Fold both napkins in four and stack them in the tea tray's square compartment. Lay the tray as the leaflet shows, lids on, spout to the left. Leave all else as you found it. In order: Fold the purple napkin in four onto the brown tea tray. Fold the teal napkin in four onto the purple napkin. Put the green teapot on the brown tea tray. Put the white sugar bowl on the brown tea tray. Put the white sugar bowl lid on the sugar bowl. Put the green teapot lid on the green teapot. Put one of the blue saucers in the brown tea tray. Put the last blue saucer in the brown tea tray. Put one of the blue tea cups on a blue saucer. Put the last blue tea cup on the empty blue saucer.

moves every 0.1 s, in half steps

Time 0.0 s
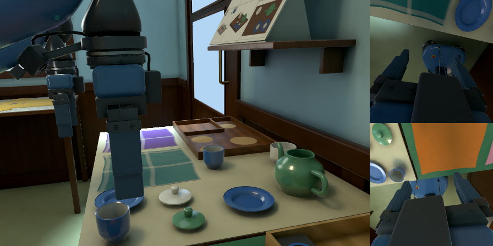C514 R483535331500600500525500403094e412496301 L431542415500600500526500403094e358507392

hold
B501502500
B504507500
B507514499
B511521499
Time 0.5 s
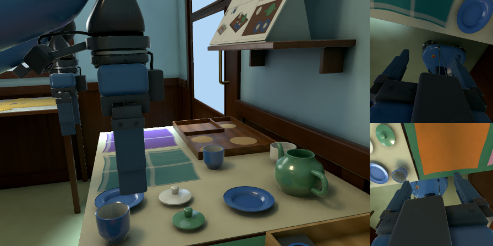C514 R484535335500600500525500403094e412496304 L432542419500600500525500403094e359507395

B515528499
B518535499
B521540499
B524545498
B526550498
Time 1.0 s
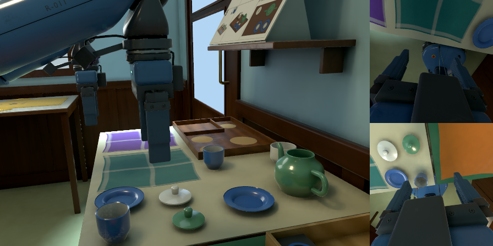C514 R489535358500600500525500403094e417496325 L438542443500600500525500403094e364507417

B527554498
B529557498
B531559498
B532561498
B533562498
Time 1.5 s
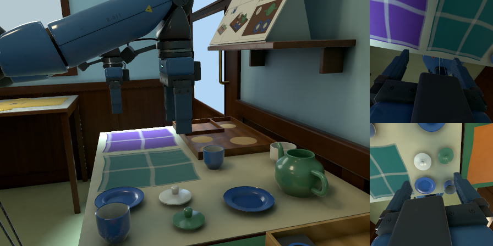C514 R498535393500600500524500403094e425496360 L447542478500600500524500403094e373507451

B533562497
B532561497
B531559498
B530557498
B528554498
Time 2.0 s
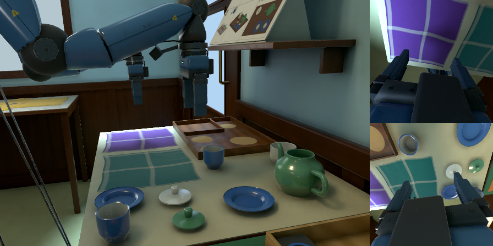C514 R507535428500600500523500403094e434496395 L457543513500600500523500403094e383507488

B525550498
B523545499
B521540499
B518535499
B515528498
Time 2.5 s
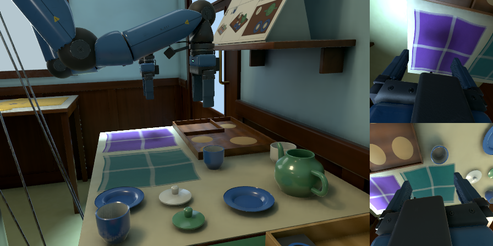C514 R513535452500600500523500403094e440496421 L464543538500600500523500403094e390507514

B512522499
B508515500
B504508500
hold
hold
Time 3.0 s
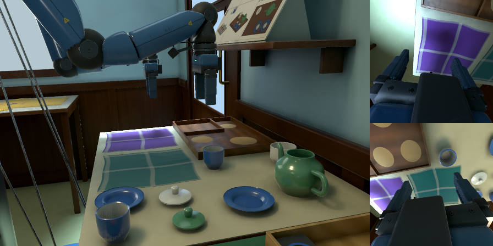C514 R515535458500600500522500403094e443496429 L465543543500600500523500403094e392507522

hold
hold
hold
hold
hold
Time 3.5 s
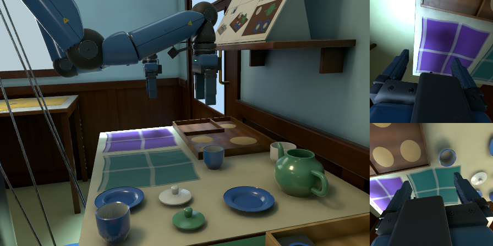C514 R515535458500600500522500403094e443496429 L465543543500600500523500403094e392507521

hold
hold
R495502506500500500460 L486506489500500500460
R491506518500500500460 L468514478500500500460
R482510532500500500460 L449524464500502500460
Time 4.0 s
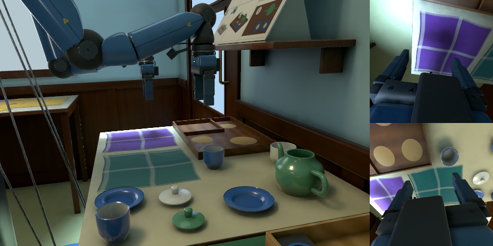C514 R513536460500600500522500403081e442496429 L461545540500600500522500403087e388508520

R475514543500500500460 L432532452
R467520559500500500466 L421536442500502500460
R461524572500502500500 L420536441
R455528583 L430534448500502500500
R452532590 L440530455
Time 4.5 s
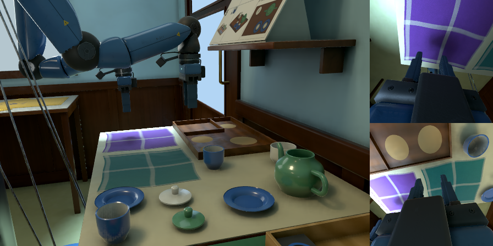C514 R503543479500600499522499402040e438497435 L441554525500600501521501402040e364508515

R451534592 L453524464
R452532590503502499500 L462518473
R452530590 L472514480
R452530590 L478510485498502499500
R452530590 L484506488
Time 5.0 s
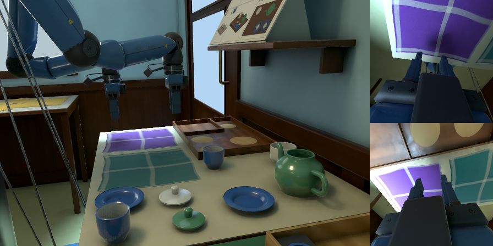C514 R489552504500600500521500402040e434495445 L432558518500600500520500402040e353505516

R452532590500502500500 L487506489
R454530586 L489506490
R457526579 L488504492
R469520560 L492502494
R481512540 L495502496
